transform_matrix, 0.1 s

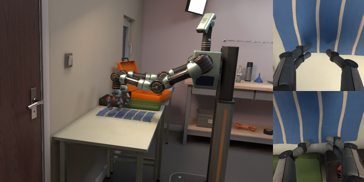R 650 -78 60, -3 5 -100, 100 -3 -3, 40, tips 0 -29 145, 12 28 147, -12 28 146. L 657 109 61, 2 0 -100, -100 4 -2, 40, tips 0 29 145, 12 -28 146, -12 -28 147. Base. Camera 173 1798 538, 19 -96 -19, -98 -20 5
right matrix: 0.031 0.999 -0.029 0.650 0.999 -0.029 0.046 -0.078 0.045 -0.031 -0.999 0.060; gripper: 0.040; thumb: 0.000 -0.029 0.145; index: 0.012 0.028 0.147; middle: -0.012 0.028 0.146
left matrix: -0.036 -0.999 0.019 0.657 -0.999 0.036 0.000 0.109 0.000 -0.019 -1.000 0.061; gripper: 0.040; thumb: 0.000 0.029 0.145; index: 0.012 -0.028 0.146; middle: -0.012 -0.028 0.147
base: 0.000 0.000 0.000

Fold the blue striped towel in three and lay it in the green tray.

right matrix: 0.031 0.999 -0.030 0.651 0.999 -0.029 0.042 -0.076 0.041 -0.031 -0.999 0.060; thumb: 0.000 -0.029 0.146; index: 0.012 0.028 0.146
left matrix: -0.036 -0.999 0.018 0.658 -0.999 0.036 -0.004 0.110 0.004 -0.018 -1.000 0.060; middle: -0.012 -0.028 0.146
base: 0.000 0.000 0.001
